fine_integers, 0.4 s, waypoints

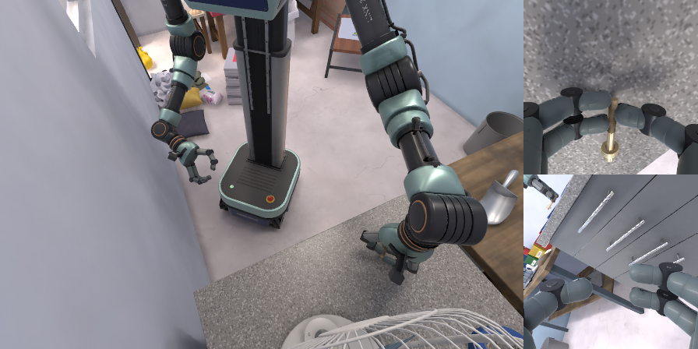R 384 3 781, 33 92 -23, 57 -38 -73, 30, tips 0 -24 129, 12 23 131, -12 23 131. L 497 527 887, -6 0 -100, -20 -98 1, 2, tips 0 12 128, 12 -8 130, -12 -8 130. Camera 728 348 1455, -50 -23 -84, -36 93 -4
38353,335,78053,-18305,-3532,-7546,2964,0,-2378,12924,1152,2286,13073,-1152,2305,13062,49667,52726,88657,31177,-3095,-972,249,0,1160,12850,1152,-787,13029,-1151,-810,13025

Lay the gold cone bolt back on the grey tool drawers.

38300,286,78060,-18309,-3531,-7562,2977,0,-2371,12926,1152,2274,13100,-1152,2316,13054,49678,52667,87858,31282,-3094,-964,0,0,732,12623,1151,-387,12774,-1151,-281,12738
